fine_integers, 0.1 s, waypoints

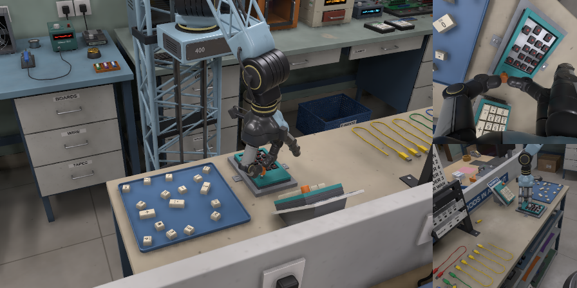R 656 -144 60, -2 8 -100, -27 96 9, 10, tips 0 -19 158, 30 111 168, 0 14 160, -30 110 168. Camera 1317 -691 686, -71 44 -55, 52 86 1
65593,-14390,5967,4315,-30983,-1322,983,0,-1882,15824,3034,11133,16791,0,1431,16033,-3034,11019,16812

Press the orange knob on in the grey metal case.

65569,-14290,5206,4348,-30959,-1306,0,0,-1751,15706,3034,11736,16311,0,1075,15874,-3034,11012,16819
